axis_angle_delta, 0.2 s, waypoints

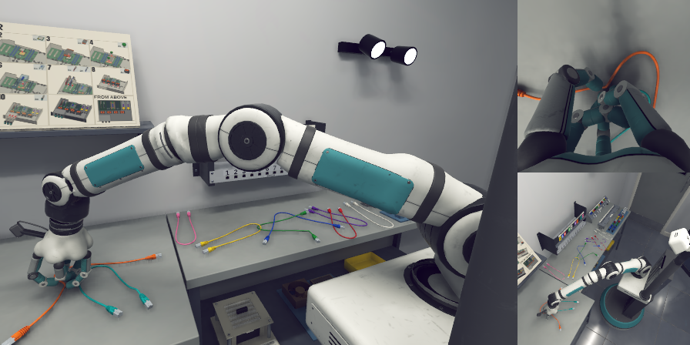R 536 634 883, 17 22 -96, 27 -95 -17, 16, tips 0 -16 136, -15 5 114, 10 13 147, -10 13 147, 21 8 89. Base. Camera -142 447 1308, 87 -40 -27, -41 -91 2

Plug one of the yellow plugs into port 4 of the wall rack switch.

position: 0.0 -0.1 0.6; gripper: 1.6; thumb: 0.0 0.0 -0.1; index: -0.5 0.1 -0.7; middle: 0.0 -0.1 0.0; ring: 0.0 0.0 0.0; little: -0.1 -0.1 0.4
base: 0.0 0.0 0.0
